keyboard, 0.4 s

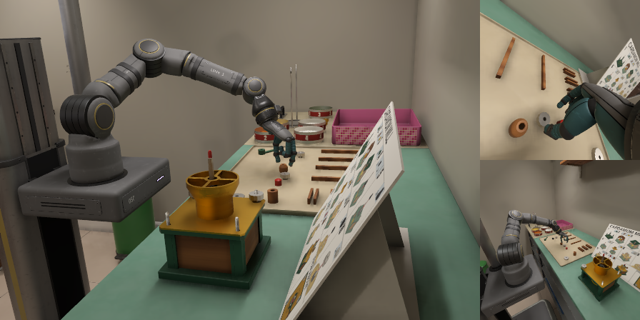R 105 344 1114, 0 100 0, 60 0 -80, 24, tips 12 14 104, 13 64 105, 6 36 62. Base. Camera 1203, -2 29 96, 100 6 0

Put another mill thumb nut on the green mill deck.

> d1 f10 x1
